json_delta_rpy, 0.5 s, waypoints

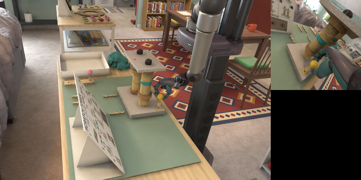R 297 124 124, 12 -18 -98, 57 -79 22, 26, tips 14 24 124, 24 65 126, 6 66 125, -10 43 56, -22 42 51. Base. Camera 795 1062 773, -30 -81 -51, -95 31 8

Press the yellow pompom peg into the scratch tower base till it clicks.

{"arm": {"position": {"x": -0.7, "y": 0.1, "z": -6.3}, "grip": 0.12, "thumb": {"thumb_x": 2.6, "thumb_y": 21.0, "thumb_z": -6.0}, "index": {"index_x": -1.6, "index_y": -11.7, "index_z": -3.6}, "middle": {"middle_x": -0.2, "middle_y": -8.7, "middle_z": -3.1}, "ring": {"ring_x": -0.4, "ring_y": -0.4, "ring_z": -0.4}, "little": {"little_x": 0.4, "little_y": 0.0, "little_z": -0.1}}, "base": {"forward": 0.2, "left": 0.1, "turn_left": 0.0}}
